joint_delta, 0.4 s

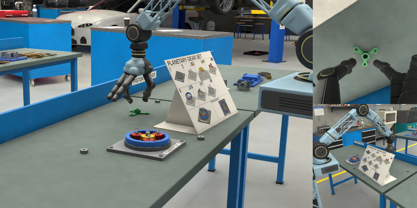R joints 3 48 3 88 -3 44 -65, 812 -19 931, 0 0 -100, 41 91 0, 49, tips 0 -37 176, 30 125 157, 0 35 178, -30 119 162. Torso joints 566. Camera -345 1546 1351, 55 -81 -22, -82 -57 3

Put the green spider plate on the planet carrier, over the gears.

R494510492499506489496492t500505500i500499500m500495500r500506495
